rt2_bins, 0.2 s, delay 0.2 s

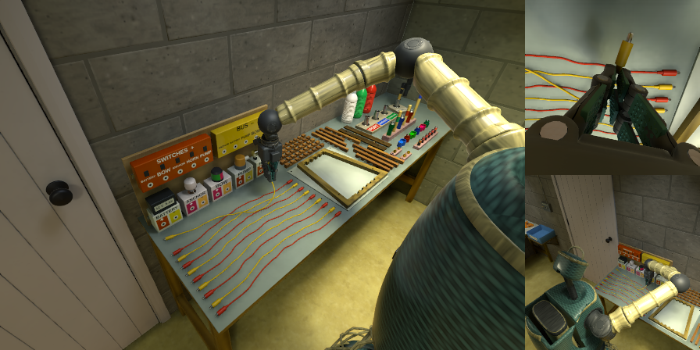R 745 -57 98, -3 0 -100, -18 -98 1, 5. Camera 100 458 762, 63 -46 -63, -59 -81 1

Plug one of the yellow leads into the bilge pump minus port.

0 136 131 114 128 128 142 255
